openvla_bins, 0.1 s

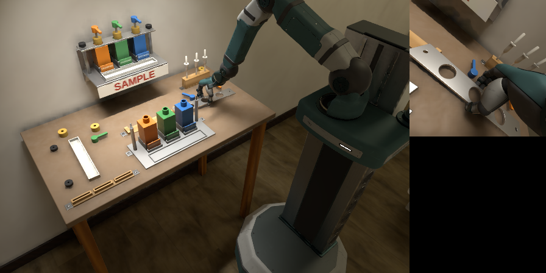R 0 -171 1466, -8 77 63, -61 -54 58, 46, tips 15 16 125, 21 77 125, 4 77 125. Base. Camera 1720, 2 -74 -67

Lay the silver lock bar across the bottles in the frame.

128 124 124 128 128 128 81 128 128 128 128 128 128 128 128 128 128 128 128
